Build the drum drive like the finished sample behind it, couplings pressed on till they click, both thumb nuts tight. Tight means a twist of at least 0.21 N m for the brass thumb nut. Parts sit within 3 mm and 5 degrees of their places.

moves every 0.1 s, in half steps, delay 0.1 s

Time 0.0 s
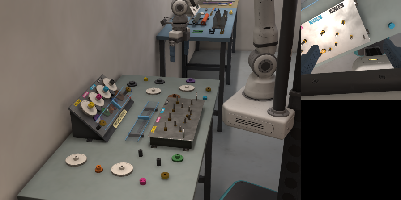C524 R531640680500600500556500583110e618547679

hold
B500500498
B499500494
B497500486
B496500476
B495500466
R499500503 B494500457
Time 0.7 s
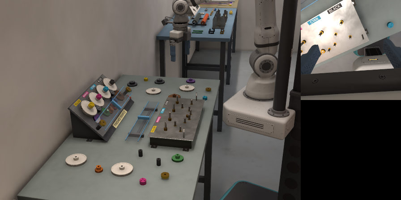C524 R532640683500600500559500581110e619547679

B492500448
B491500440
B490500431
R501500502 B489500423
B488500415
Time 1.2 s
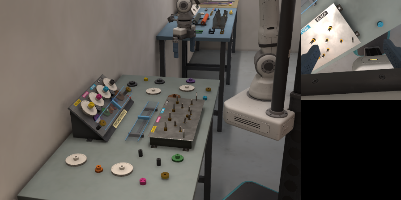C524 R539640696500600500570500571110e624547678

B487500407
B487501399
B486501392
R501500502500502500500 B485501385
B483502382
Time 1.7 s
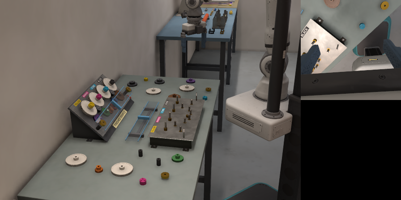C524 R553640715500600500586500552110e631547677

B483501379
B485500377
B484502373
B482504371
B484499378
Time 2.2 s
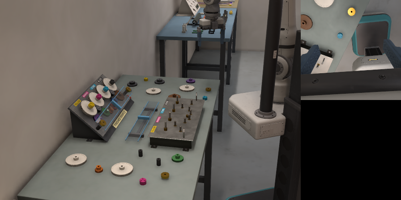C524 R579640733500600501598500519110e640547672

B485499377
B481504376
B483499382
B485497384
B483501381
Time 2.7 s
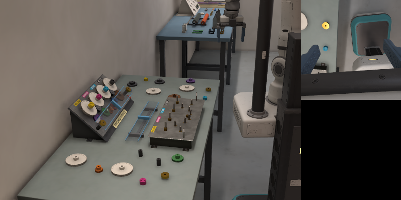C524 R607640744499600500600501491110e646547666

B484500383
B488495392
B486498394
B485500398
B488495409
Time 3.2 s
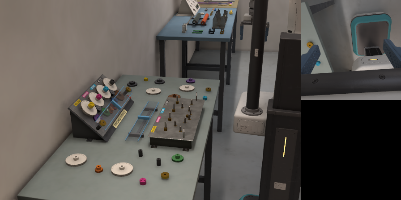C524 R630640744500600500593500463110e650547660

B489495412
B488498416
R486498497 B491495424
R503500501 B493494430
B493496436
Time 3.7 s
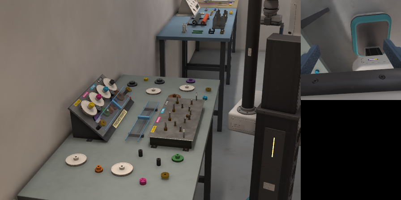C524 R651640741500600500584500446110e652547654

B494496445
R499500498500498500500 B497494456
R506500501 B498495464
B500495473
R496500501 B501495484
